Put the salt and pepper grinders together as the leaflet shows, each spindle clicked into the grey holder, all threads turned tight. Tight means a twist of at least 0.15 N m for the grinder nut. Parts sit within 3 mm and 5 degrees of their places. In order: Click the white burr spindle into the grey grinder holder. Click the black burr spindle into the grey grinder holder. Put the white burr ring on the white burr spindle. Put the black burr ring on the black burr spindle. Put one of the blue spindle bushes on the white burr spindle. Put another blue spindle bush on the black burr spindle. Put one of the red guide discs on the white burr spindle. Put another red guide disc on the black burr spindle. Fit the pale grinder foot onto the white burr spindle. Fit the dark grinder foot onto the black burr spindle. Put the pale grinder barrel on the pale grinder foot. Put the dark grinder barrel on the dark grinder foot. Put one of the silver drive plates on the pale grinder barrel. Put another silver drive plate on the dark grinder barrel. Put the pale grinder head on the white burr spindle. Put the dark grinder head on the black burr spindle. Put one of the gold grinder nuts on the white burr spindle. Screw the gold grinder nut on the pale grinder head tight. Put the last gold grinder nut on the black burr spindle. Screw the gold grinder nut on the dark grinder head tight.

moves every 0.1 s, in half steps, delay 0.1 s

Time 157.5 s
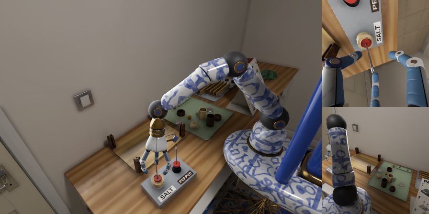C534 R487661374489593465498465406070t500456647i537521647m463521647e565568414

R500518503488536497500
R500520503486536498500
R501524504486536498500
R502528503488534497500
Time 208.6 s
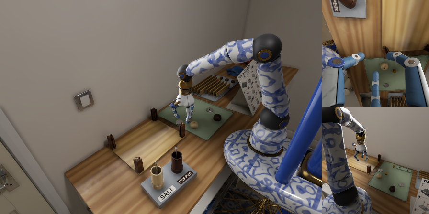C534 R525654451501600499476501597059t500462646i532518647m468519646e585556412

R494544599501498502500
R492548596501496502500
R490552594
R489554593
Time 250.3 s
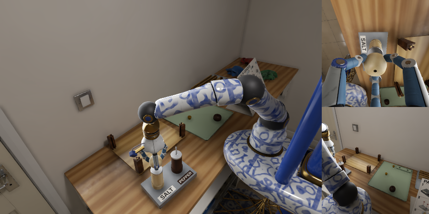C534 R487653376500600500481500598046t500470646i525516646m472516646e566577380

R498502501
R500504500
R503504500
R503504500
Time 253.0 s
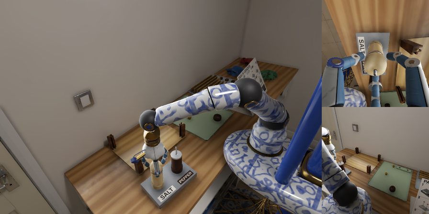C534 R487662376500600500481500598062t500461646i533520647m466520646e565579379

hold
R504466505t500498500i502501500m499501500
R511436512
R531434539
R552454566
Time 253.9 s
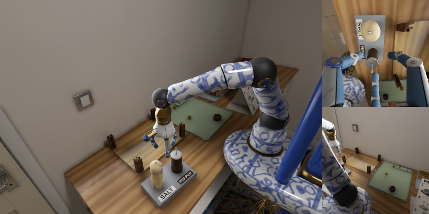C534 R502648395500600499481501598066t500459646i536521647m465520646e581562390

R570486588e552462543
R570492588e551466545
R568502589
R568510589
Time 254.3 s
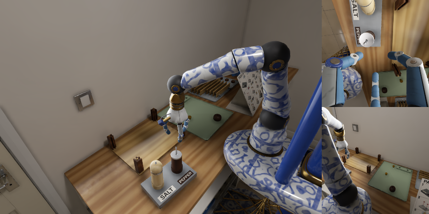C534 R514646411500600499481501598066t500459646i536521647m465520646e589556397

R569518586
R568524584
R566534583
R564542582
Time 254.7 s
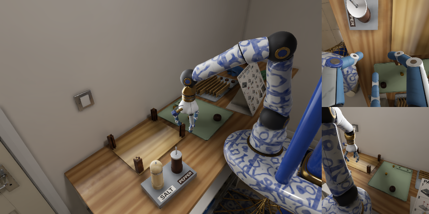C534 R528649429500600499481501598066t500459646i536521647m465520646e598552407

R561548579
R560552575
R559556573
R559558573e464510505
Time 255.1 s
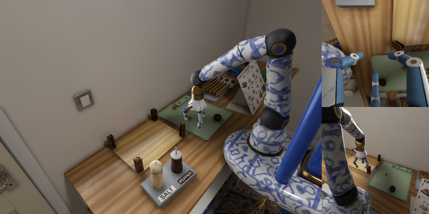C534 R543661447500600499481501598066t500459646i536521647m465520646e597552412

R558558574
R558556574
R562552576
R563548578
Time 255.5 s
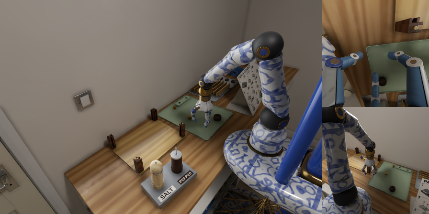C534 R555673462500600499481501598066t500459646i536521647m465520646e588555417

R566544578
R565540581
R566536583
R566530583e477528567
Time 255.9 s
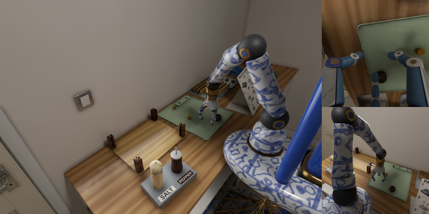C534 R568682479500600500481500598066t500459646i536521647m465520646e581559430

R568524582
R564520579
R556516568
R545510554
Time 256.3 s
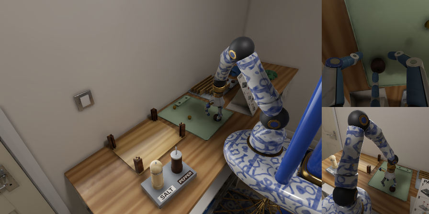C534 R581687496499600500481500598066t500459646i536521647m465520646e580565444

R524504529
R508500511
hold
hold
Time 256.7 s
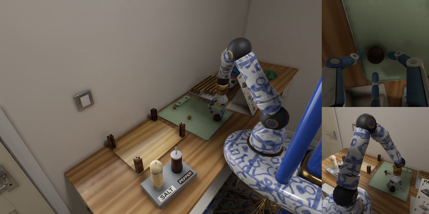C534 R586688502500600500481500598066t500459646i536521647m465520646e581566447

hold
hold
hold
R499516498
R496532498499500498500
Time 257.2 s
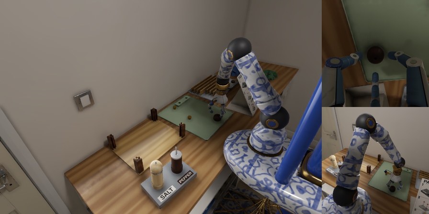C534 R585689502500600500481500598066t500459646i536521647m465520646e580566448

R497538500
R500534500
R502530499
R502526499
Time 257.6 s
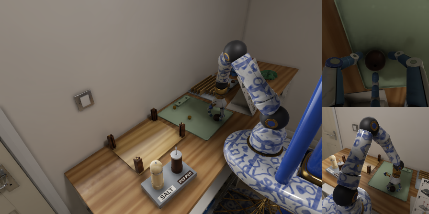C534 R585696501501600500481500598066t500459646i536521647m465520646e578570451

R500516500
hold
hold
hold
hold
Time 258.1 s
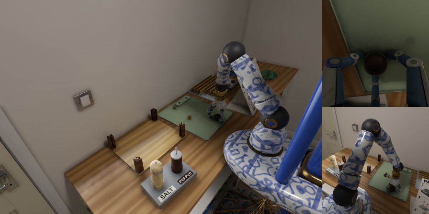C534 R585699501500600500481500598066t500459646i536521647m465520646e578571454

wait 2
Rt500504500i496497500m504498500
R500498500
hold
Rt500504500i496498500m504498500
Rt500504500i496498500m504498500
Ri496498500m504498500
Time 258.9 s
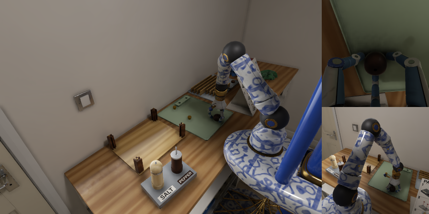C534 R585698501500600500481500598058t500463646i532518647m468518646e578571454

Rt500504500i496498500m504498500
Rt500504500i496498500m504498500
Ri499499500m504498500
Ri495497499m504497499
Rt500507498i489494496m510494496
Rt500512496i482490493m516490493
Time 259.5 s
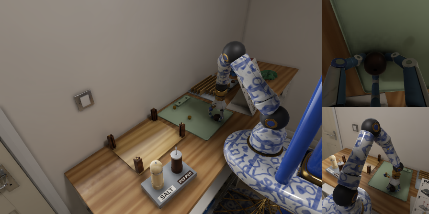C534 R585698501500600500481500598049t500468646i528516647m473516647e578571454

Rt500513496
hold
Ri485491494
R499498498
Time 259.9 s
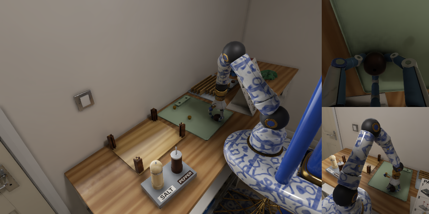C534 R585698501500600500481500598046t500469646i526516646m474515646e578571454

R494480492
R487456482
R470444460
R452446436
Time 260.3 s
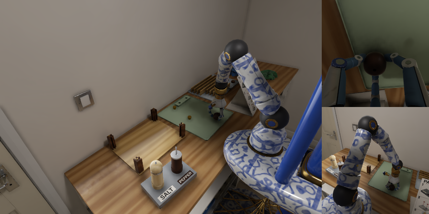C534 R583693499500600500481500598046t500469646i526515646m474515646e579568450

R443448423500500500500
R440448420e516464411
R442448421
R440448420
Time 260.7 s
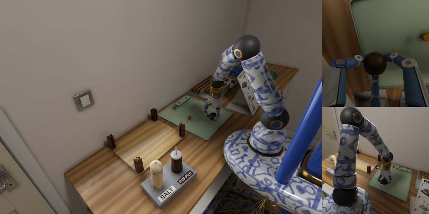C534 R572682483500600500481500598046t500469646i526515646m474515646e581560432

R440448420i486490494
R440448420
R440448420
R439448418
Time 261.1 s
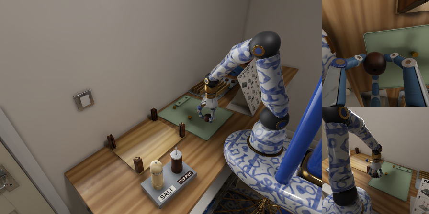C534 R560671466500600500481500598046t500468646i526515646m474515646e591554418

R441450417
R441450417
R439452418
R441456417
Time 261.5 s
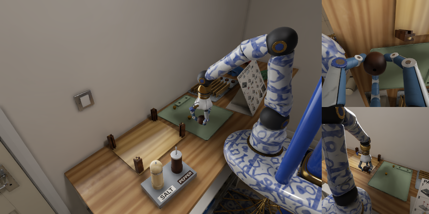C534 R546659447501600500481500598046t500468646i526515646m474515646e603550413

R440460415
R438464414
R437470412
R436476411
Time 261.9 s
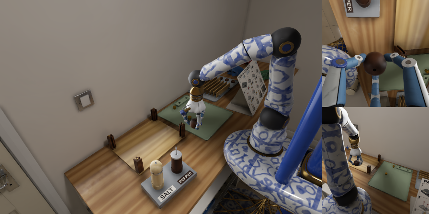C534 R533651429501600500481500598046t500468646i526515646m474515646e601551409

R434480412e463514453
R434484412e459518448
R436490411e457522449
R437496412e456524451
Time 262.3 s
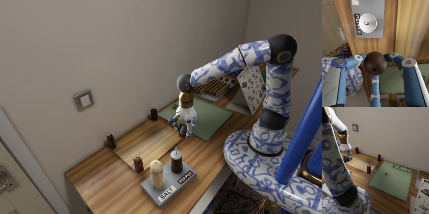C534 R520648410501600500481500598046t500468646i526515646m474515646e593554399

R444502422
R453504437
R473504463
hold
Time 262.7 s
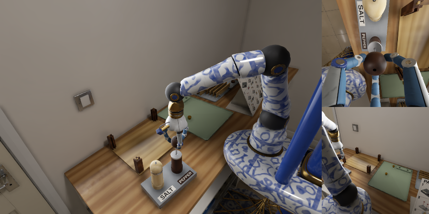C534 R510648396501600500481500598046t500468646i527515646m474515646e585559391

hold
hold
hold
hold
hold
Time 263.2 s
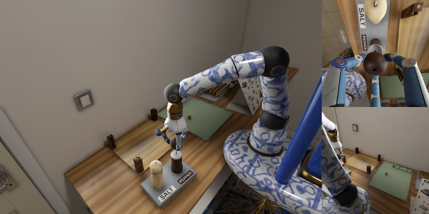C534 R510648396501600500481501598046t500468646i527515646m474515646e585559392

hold
R498504501t500513495i486489494m514491495
R498508501
R501510502
R501510502
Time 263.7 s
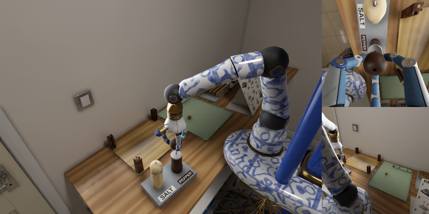C534 R510650397501600500481501598046t500468646i527515646m474515646e585559391

R500508500
R500510500
R500510500
R500510500
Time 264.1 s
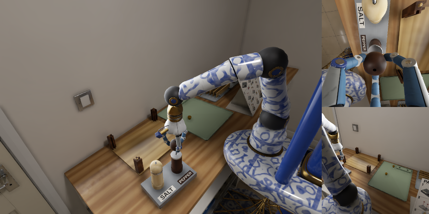C534 R510652397501600500481501598046t500468646i527514646m474515646e584560391

R500508500
R500508500
R500510500
R500510500
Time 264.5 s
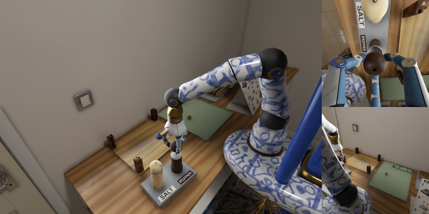C534 R510654397501600500481501598046t500468646i527514646m474515646e584560391

hold
R500498500
hold
R500500500
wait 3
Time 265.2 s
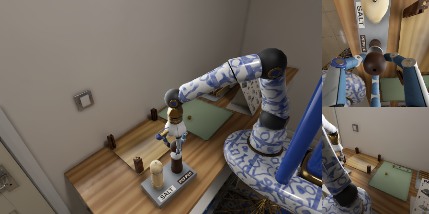C534 R510654397501600500481501598046t500468646i527515646m474515646e583560391

R501500502
R502500503
hold
R499500498
hold
R500502500
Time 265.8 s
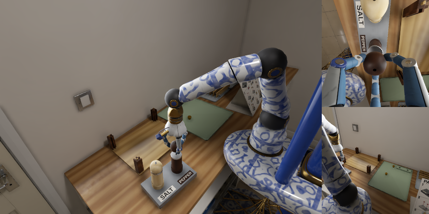C534 R510654397501600500481501598046t500468646i527514646m474515646e584560391

R501504502
R501506502
R500504500
hold
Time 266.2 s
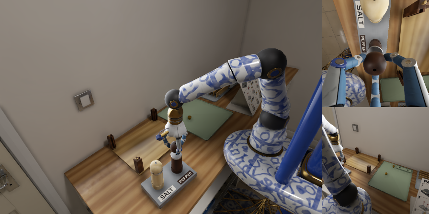C534 R510655397501600500481501598046t500468646i527514646m474515646e583560391

hold
hold
R500518500
R500534500i485491494m513490495
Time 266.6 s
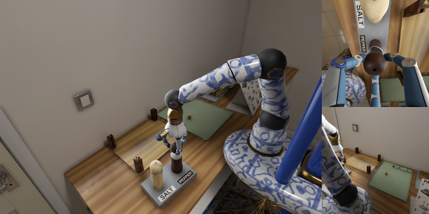C534 R510657397501600500481501598046t500468646i527514646m474515646e583561390

R500538500
R501530502
R501518502
hold
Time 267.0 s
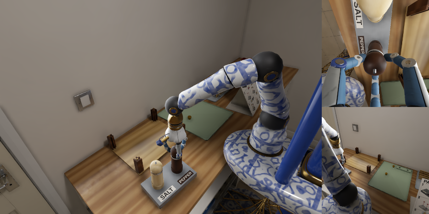C534 R510663397501600500481501598046t500468646i526515646m473515646e580562389

hold
Ri486489494
Rt500510497i490492496m511493496
Rt500503499i496497499m504498499
Rt500499500i500501500m499500500
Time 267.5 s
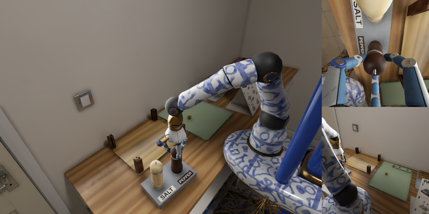C534 R510663397501600500481501598047t500468646i527515646m473515646e580562389

Rt500499500i501501500m499501500
Rt500498500i501501500m498501500
Rt500498500i502501500m498501500
Rt500494500i506503500m494503500
Rm494503500
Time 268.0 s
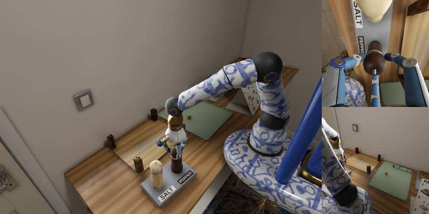C534 R510663397501600500481501598052t500465646i529517647m471516646e580562389

Ri505503500m495503500
hold
hold
hold
